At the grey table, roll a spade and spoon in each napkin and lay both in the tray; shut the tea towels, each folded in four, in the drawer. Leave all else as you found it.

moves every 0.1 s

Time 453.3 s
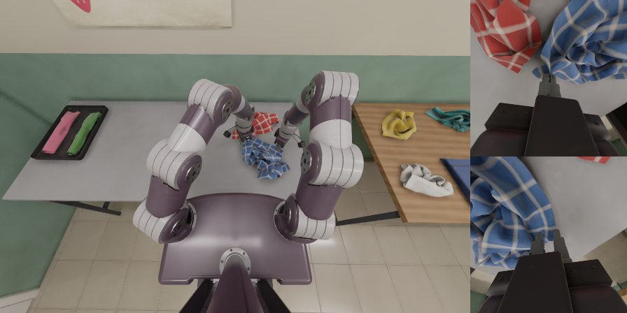C562 R558681357500600500563500577022e554561323 L510675362500600500535500407002e486566321 E500562

R499513500
R499511499
R499509499501500500509
R498505498
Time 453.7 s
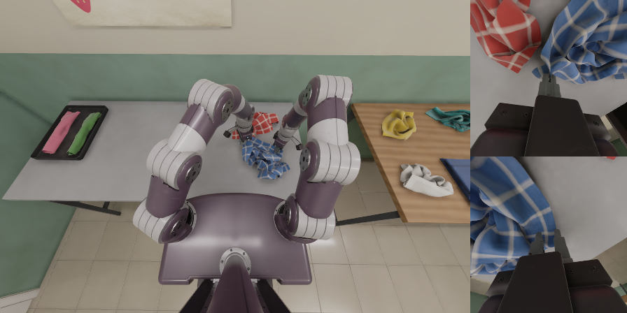C562 R558686357500600500564500577031e554566326 L510675362500600500535500407002e486566321 E500562

R497502496500500500516
R496500494
R496500495
R497502497
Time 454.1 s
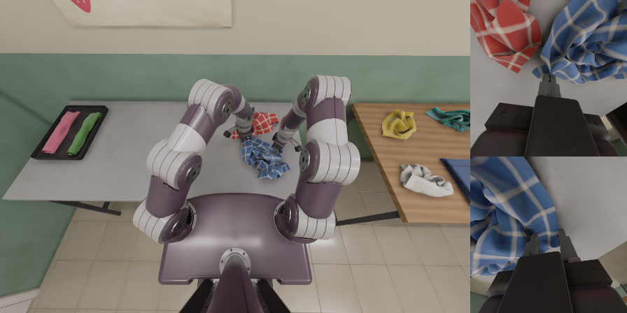C562 R557686356500600500564500577040e554566326 L510675362500600500535500407002e486566321 E500562

R499504499
R500504499
R499504499
hold
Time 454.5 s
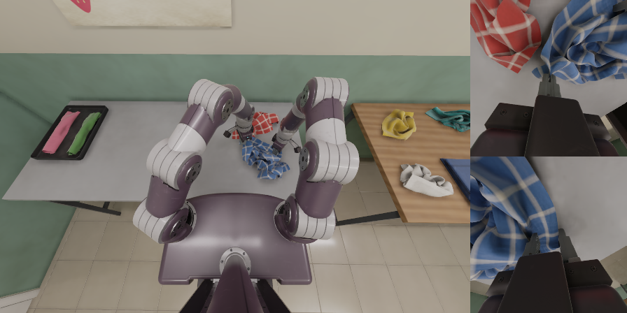C562 R557688356500600500564500577040e554567327 L510675362500600500535500407002e486566321 E500562

hold
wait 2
R500500499500500500492
hold
hold
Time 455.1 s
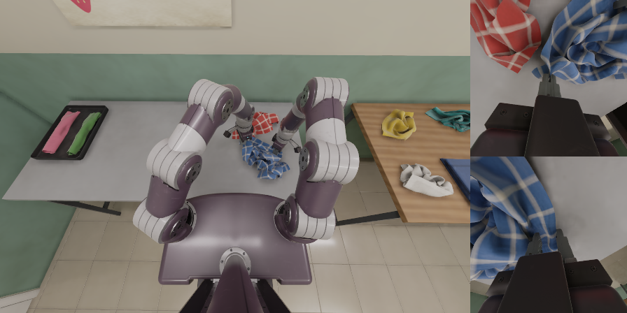C562 R557688356500600500564500577032e554567327 L510675362500600500535500407002e486566321 E500562

hold
R499500499500500500493
hold
hold
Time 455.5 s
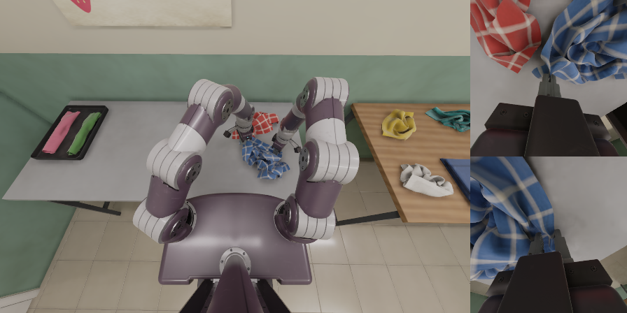C562 R557688356500600500564500577025e554567327 L510675362500600500535500407002e486566321 E500562

hold
R499500499500500500494
hold
hold
hold
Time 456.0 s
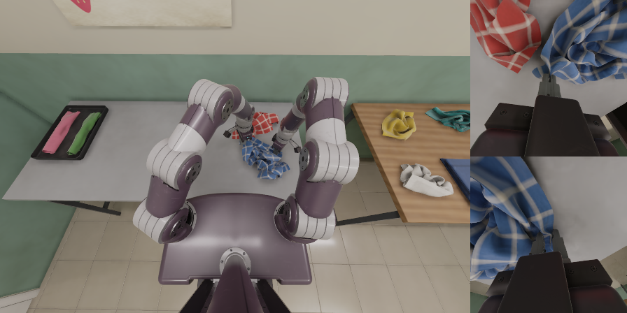C562 R557688356500600500564500577019e554567327 L510675362500600500535500407002e486566321 E500562

R500500499500500500493
hold
hold
hold
R499500499500500499495
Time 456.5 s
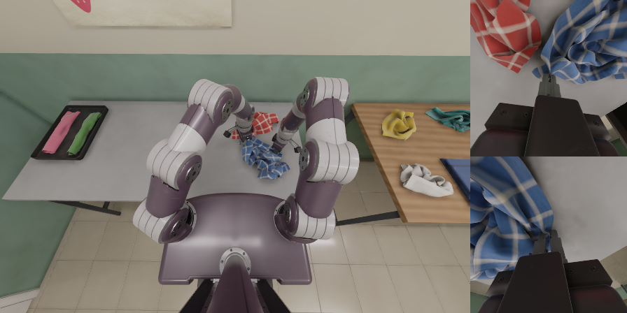C562 R557688356500600500564500577013e554567327 L510675362500600500535500407002e486566321 E500562

hold
R499501499500500500500
hold
R500500498500500500495
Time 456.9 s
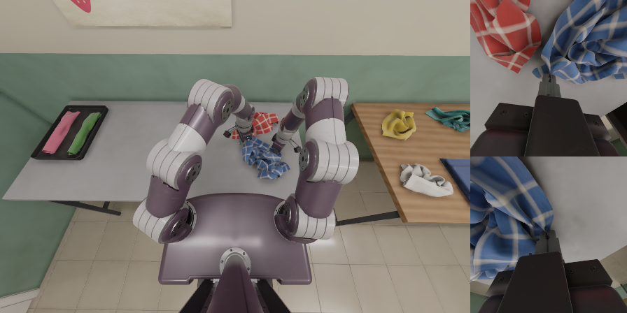C562 R557688356500600500564500577006e554567327 L510675362500600500535500407002e486566321 E500562

hold
R499501499
hold
hold
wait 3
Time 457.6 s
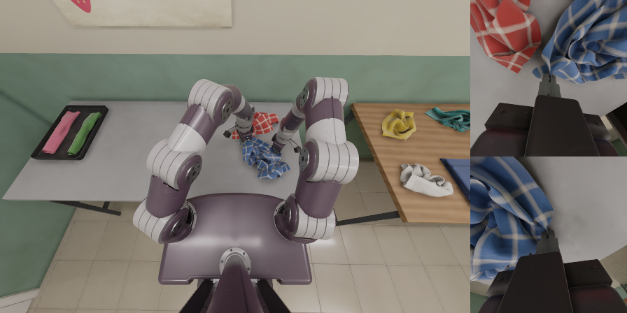C562 R557688356500600500564500577003e554567327 L510675362500600500535500407002e486566321 E500562

R500494499500498500500
R500487499500496500500
R500481499500495500500
R501478498500495500500
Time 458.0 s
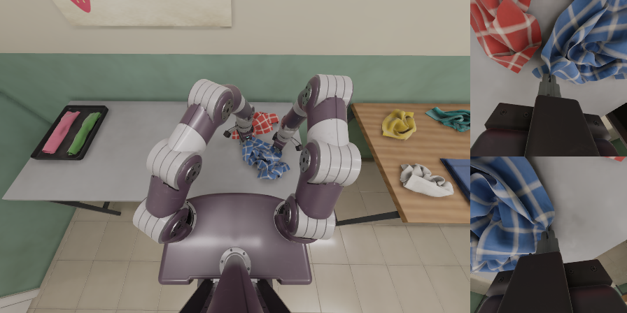C562 R557684356500600500560500580003e554564324 L510675362500600500535500407002e486566321 E500562

R501479498500496500500
R500484499500496500500
R500491499
hold
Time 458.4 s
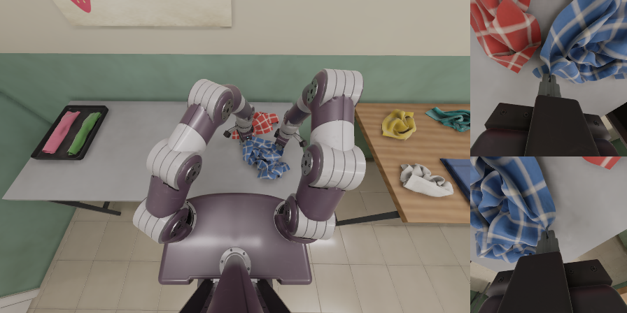C562 R558677355500600500556500583003e554559321 L510675362500600500535500407002e486566321 E500562

hold
R499499500
hold
R498495498501497500500 L497496498501502500500
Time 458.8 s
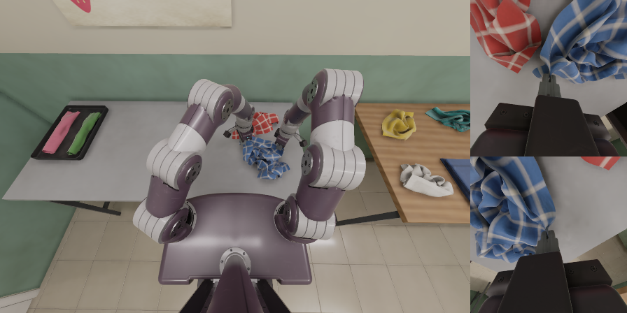C562 R558677356500600500555500583003e554559321 L510675362500600500535500406002e486566321 E500562

R496490497502493499500 L495491496502504500500
R494484497502492499500 L492486494502506500500
R492480497502491499500 L489481493502506501500
R490475497502490499500 L486477493502506501500
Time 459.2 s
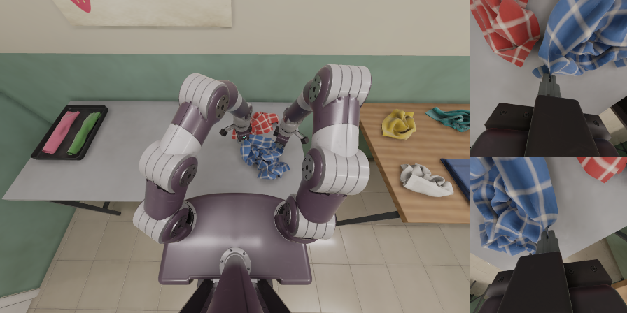C562 R555670355501600504544496590003e552554317 L506668360500600504527504404002e483560317 E500562

R489472496502491500500 L485474493502506501500
R488469496502491500500 L484471493502506500500
R487467497502491499500 L483470492502506500500
R487466497502491499500 L482469493502506501500
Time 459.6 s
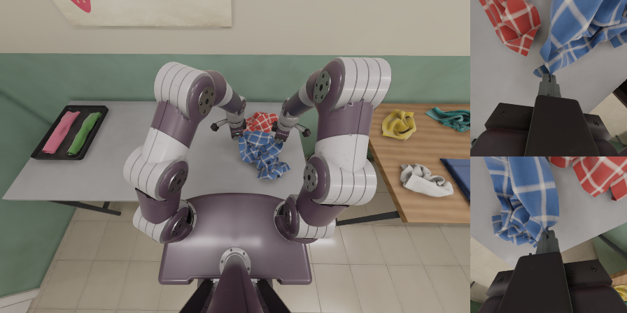C562 R550656354501600508531492595003e548545307 L499655357501600507518507402002e477550310 E500562

R487466497502491500500 L482468494502506501500
R487467498502491500500 L483468496502506501500
R487468499501491500500 L484468497502506501500
R487467500503492499500 L484468499503506501500
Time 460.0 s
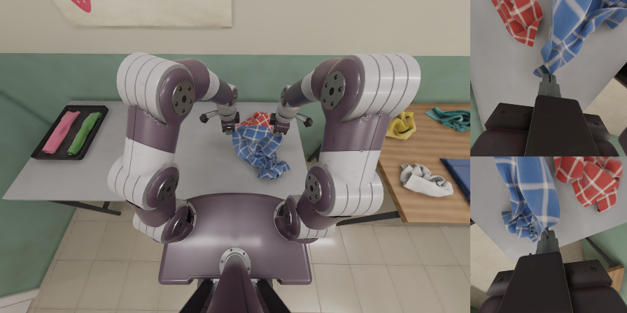C562 R545642353501599511518489598003e546538297 L492642356501599511509511401002e470541302 E500562

R487465502506494499500 L483466501506504501500
R486462504508496499500 L482463503508503501500
R485460504509497499500 L481460503509503501500
R485459505509496499500 L481459504509502501500
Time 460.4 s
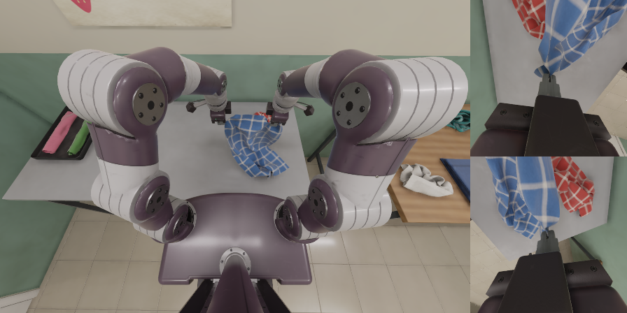C562 R539625355502597523512477597003e545532285 L484625358501597523504523403002e463534291 E500562

R485459506508496499500 L481459505509502501500
R486461507509496499500 L482461505509503501500
R487465507509497499500 L483464505508503501500
R489470505508497499500 L486470504508502501500
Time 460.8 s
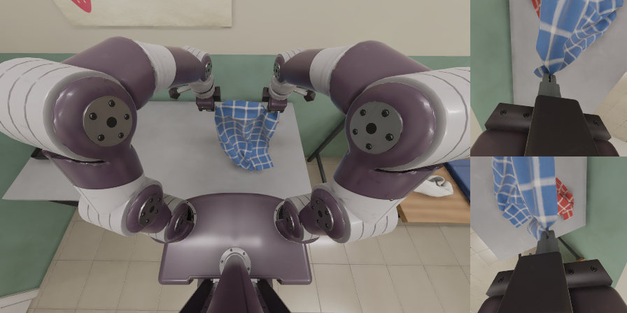C562 R533609359502594535506465593003e545530276 L477609361501594535499535406002e458530280 E500562

R491475505509496499500 L489475505509502501500
R494484503507497500500 L493484503507502501500
R498494501 L498493500
R500498500
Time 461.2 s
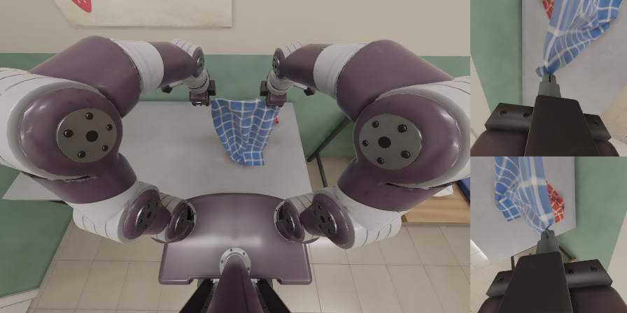C562 R531603360501591542503458591003e545529272 L474603362501591542497542409002e456529274 E500562

hold
hold
hold
hold
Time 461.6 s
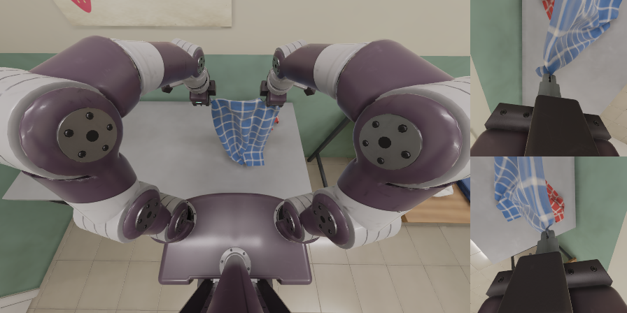C562 R531603360501591542503458591003e545529272 L475603362501591542497542409002e456529274 E500562

R501500499
L501499499
hold
hold
